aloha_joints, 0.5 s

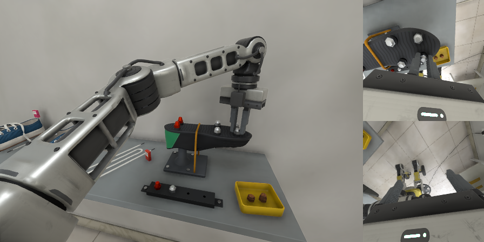R joints -1 142 37 91 -32 110 -149, 302 -268 343, 0 0 -100, 0 -100 0, 110. L joints 112 22 -93 57 -75 105 -147, 549 166 171, 0 0 -100, -6 -100 0, 17. Torso joints 242. Base. Head 36 21. Camera 115 55 355, 75 55 -36, 59 -81 0
[1.953, 0.381, -1.631, 0.990, -1.314, 1.830, -2.569, 0.16, -0.013, 2.478, 0.643, 1.593, -0.563, 1.919, -2.597, 1.00, 0.242, 0.000, 0.000, 0.000, 0.632, 0.366]

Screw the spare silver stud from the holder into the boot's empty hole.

[1.964, 0.376, -1.626, 0.975, -1.312, 1.845, -2.601, 0.25, -0.012, 2.478, 0.642, 1.593, -0.563, 1.919, -2.596, 1.00, 0.242, 0.000, 0.000, 0.000, 0.632, 0.366]
